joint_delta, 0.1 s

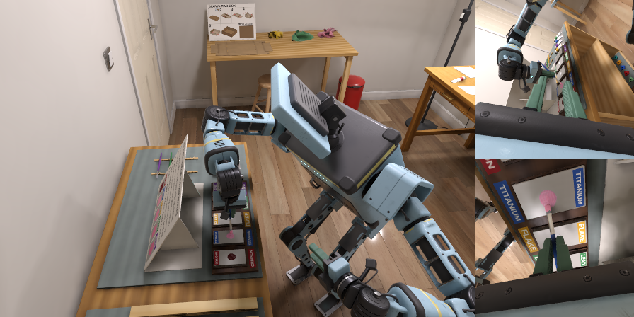R joints 143 22 -101 97 -73 95 12, 494 -100 92, -9 -16 -98, 87 -49 0, 8. L joints 70 72 -24 114 -29 71 -149, 416 231 192, -13 -97 -21, -12 22 -97, 28. Torso joints 259. Base. Camera 887 565 972, -42 -65 -63, -83 55 -1

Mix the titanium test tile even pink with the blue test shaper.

R495473503467501503494497 L501500500500499500501500 B500500500
